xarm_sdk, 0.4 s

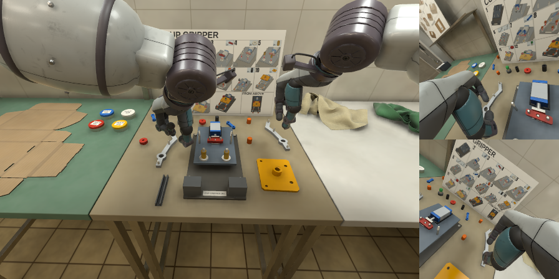R 743 -193 114, 0 0 -100, 100 9 0, 10, tips 21 37 153, 23 80 155, 9 55 93. L 693 104 73, 3 -2 -100, -69 -73 -1, 13, tips 24 -33 133, 26 -80 135, 9 -54 92. Base. Camera 265 2 392, 80 2 -60, 2 -100 0
right.set_servo_cartesian([742.5, -193.3, 113.9, 179.8, 0.1, 95.2])
right.set_gripper_position(69)
right.move_thumb(20.7, 37.1, 152.8)
right.move_index(23.1, 79.7, 155.2)
right.move_middle(8.8, 54.5, 92.8)
left.set_servo_cartesian([692.9, 103.7, 73.3, -179.4, -2.2, -43.4])
left.set_gripper_position(95)
left.move_thumb(24.0, -33.3, 133.0)
left.move_index(26.0, -79.8, 134.9)
left.move_middle(8.8, -54.1, 92.3)
base.move(0.0, 0.0, 0.0)

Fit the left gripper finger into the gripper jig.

right.set_servo_cartesian([742.6, -193.4, 113.8, 179.8, 0.1, 95.2])
right.set_gripper_position(68)
right.move_thumb(20.8, 36.9, 152.9)
right.move_index(22.9, 79.6, 155.1)
right.move_middle(8.0, 54.3, 92.8)
left.set_servo_cartesian([701.5, 121.0, 60.2, -179.6, -2.3, -30.2])
left.set_gripper_position(96)
left.move_thumb(23.8, -34.2, 133.3)
left.move_index(25.7, -82.5, 135.4)
left.move_middle(8.8, -54.1, 93.3)
